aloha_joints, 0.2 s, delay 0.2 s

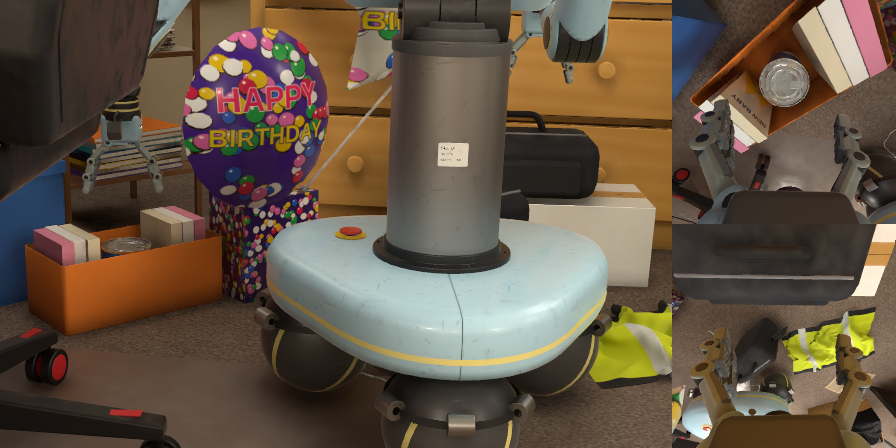R joints 55 0 85 0 -114 0, 629 -242 414, 0 0 -100, 0 -100 0, 104. L joints 24 39 73 41 -75 -11, 442 535 225, -1 0 -100, 1 -100 0, 104. Torso joints 31. Camera -1488 171 725, 96 -1 -28, -1 -100 2
[0.416, 0.686, 1.274, 0.715, -1.314, -0.185, 1.00, 0.967, 0.001, 1.476, 0.003, -1.992, 0.001, 1.00, 0.031]

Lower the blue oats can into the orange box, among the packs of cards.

[0.424, 0.692, 1.280, 0.717, -1.350, -0.181, 1.00, 0.967, 0.001, 1.477, 0.004, -1.993, 0.001, 1.00, 0.031]
